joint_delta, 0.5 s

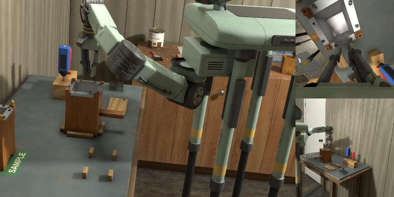R joints -39 116 64 115 55 100 -136, 555 -171 224, 0 0 -100, 78 -62 0, 20. Torso joints 618. Base. Camera 743 1423 816, -24 -89 -39, -97 21 10

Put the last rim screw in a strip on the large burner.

R622455496563525494535500 B500500500
